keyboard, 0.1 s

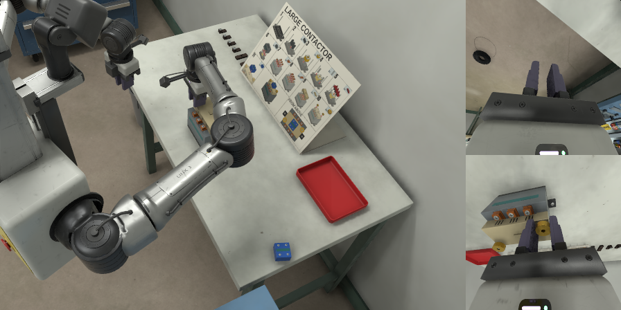R -16 1057 979, 0 100 0, -47 0 88, 23. L -235 1013 989, 0 100 0, 74 0 -67, 18. Base. Camera 1188, 7 81 59, 100 -9 0

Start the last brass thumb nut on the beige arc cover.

R> e12 x10
